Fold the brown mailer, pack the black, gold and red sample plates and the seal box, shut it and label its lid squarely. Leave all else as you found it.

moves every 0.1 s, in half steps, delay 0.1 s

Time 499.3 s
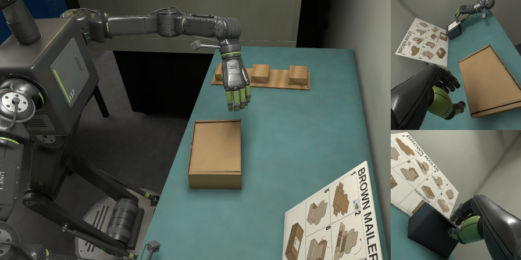C544 R485691301576545454545412488010t515534625i521560626m504558626r487560621l473561609e386637318 L512663444500600500491500600031t515476624i521430625m504430625r487430622l473427610e463630522

Rt500506499i500499499m500496499r500495500l500494500
Rt500505498i500495498r500492500l500493500
Rt501508497i499493498m500497498
Ri499491498m500496498
Rt501507498m501495498
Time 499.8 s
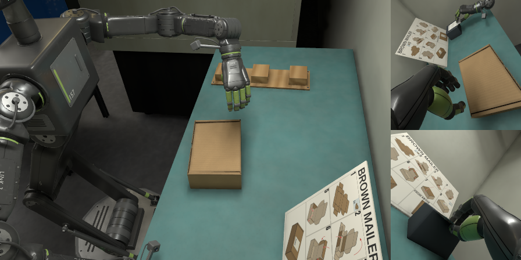C544 R485691301577545454545411489000t515541624i521557626m504555626r487551622l472551610e386636318 L512663444500600500491500600031t515476624i521430625m504430625r487430622l473427610e463630522

Rt501509497i500491497r501497499
Rt501510497
R496494503t501511496m500495498
R493480505t501512496i499490497
R489462508t501513495i499490496r501496498
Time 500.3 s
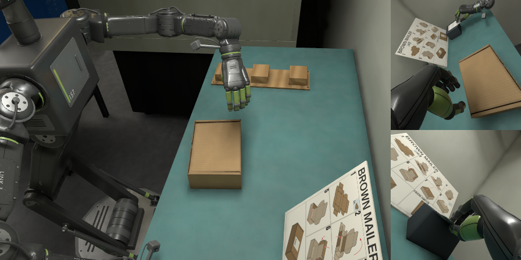C544 R485690301577545454545411489000t516541624i522555626m504554626r487550622l472550609e386636318 L512663444500600500491500600031t515476624i521430625m504430625r487430622l473427610e463630522

R485442510t501514495m500495498l500499500
R484430509t501515494i499490496r500498499
R487426507t502515494m500494497
R490426506t502516494i498489496
R491426509t502517493
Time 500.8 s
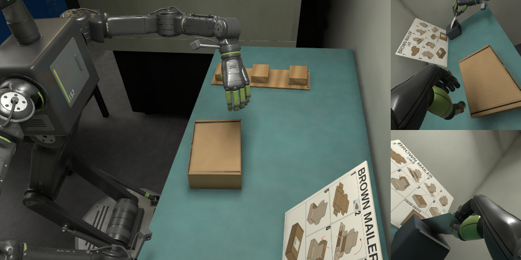C544 R482676302576545454546412488000t515543624i522553626m504553625r488547621l472549609e378627315 L512663444500600500491500600031t515476624i521430625m504430625r487430622l473427610e463630522

R493440528500498500500t502518493i499488495m501493497r500499500
R497464564500496500500t503519492i500486495
R500484591500494500500
R503494607500492500500t502521491i498485494m501492496r500499499
R504498612500492500500t502522489i497485493m501491495r500499499 L497498501
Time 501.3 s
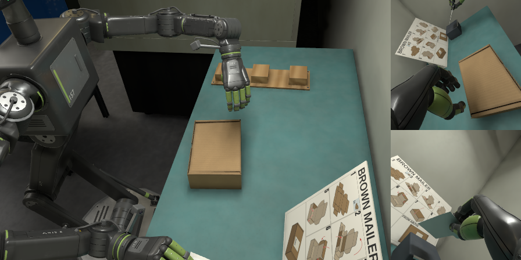C544 R481664314577546456546412489000t516543624i523553626m504553626r488546621l472549609e373622314 L512663444500600500491500600031t515476624i521430625m504430625r487430622l473427610e463630522

R503500614501494498500e545532506
R503498614499496497500t503524488i498484492e554538509
R504496612499496497500e559544514
R504496612t503526487i497483492m500490495e563548519
R506492613498496499500e568550526
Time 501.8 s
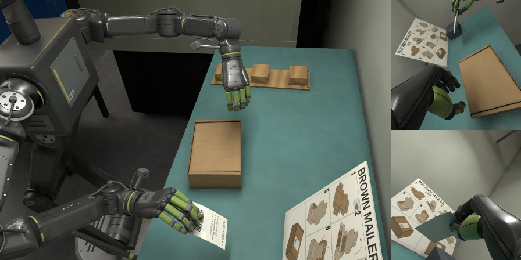C544 R483664345580545460546412492000t516543623i524552626m505553626r488545620l472549609e385632317 L512663443500600500491500600031t515476624i521430625m504430625r487430622l473427610e463630522

R505494615t503528486m500489494r501499500e572556535
R505494615500496500500t503529485m501487493e576556544
R506492613t504530484i491484492m501486492e577554551 L497498501
R504490612500498500500e578554561
R503492614499496502500t505531483i492482491e575552571
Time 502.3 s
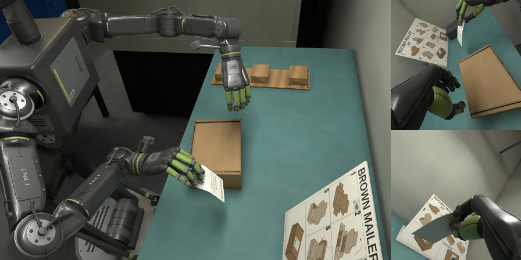C544 R485663376581546462547412493000t516543623i527551625m506554626r489544620l472549609e405646327 L512663443500600500491500600031t515476624i521430625m504430625r487430622l473427610e463630522

R503492614t506532482i494480490e571548578
R503494614500496500500e559556587
R503498614500496500500t507533481i496479489m499485492e535570594 L497498501
R503502611499496497500t508534480m499485491r500499499e512582603
R501508610500494496500t509535479i497478488m500484491e505570603
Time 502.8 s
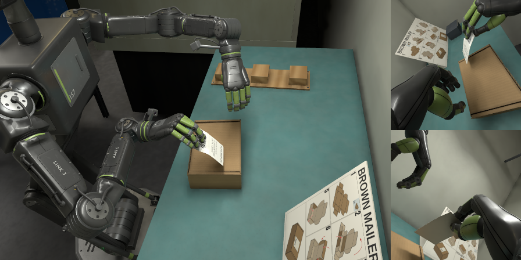C544 R487663407581547464548413495000t514544623i522552626m505554626r489544620l472549609e422662350 L512663443500600500491500600031t515476624i521430625m504430625r487430622l473427610e463630522

R498510586
R498502540t509536477i497476487m503484491
Rt510537477
hold
L497498496
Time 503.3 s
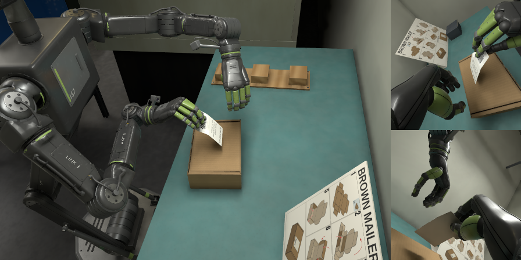C544 R488665424582545466547412496000t515544623i521553626m504553626r489543619l472549609e423672366 L512663444500600500491500600031t515476624i521430625m504430625r487430622l473427610e463630522

hold
R497498501
R498500499 L498498499
hold
L498498499500502500500
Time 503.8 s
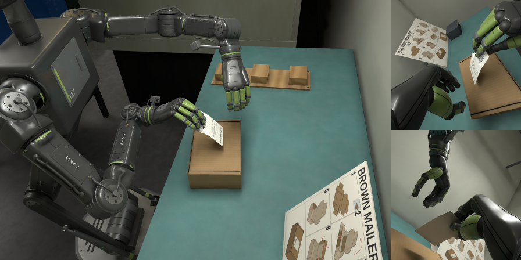C544 R488665424583545467547412496000t515544623i521553626m505553626r489543619l472549609e423672366 L512663443500600500491500600031t515476624i521430625m504430625r487430622l473427610e463630522

hold
hold
R494522499
R491546500
R490552501
